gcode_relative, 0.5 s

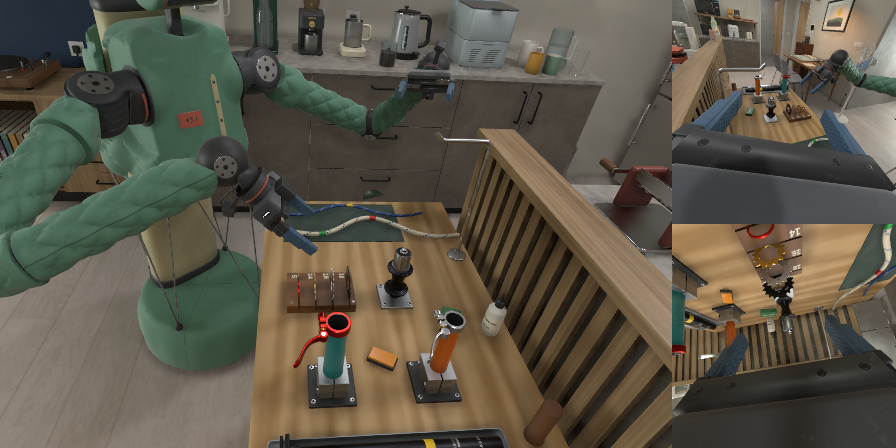R 712 -131 970, 49 54 -69, -74 67 -1, 108. L 636 342 1116, 44 -89 -7, -89 -43 -12, 110. Camera 1175 -599 1468, -52 62 -59, 73 68 7

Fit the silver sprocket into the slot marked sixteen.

T1 G91 G1 X-0.3 Y-1.9 Z2.1 A0.4 B-0.3 C-0.1 S107.6
T2 G91 G1 X0.9 Y-0.8 Z-0.4
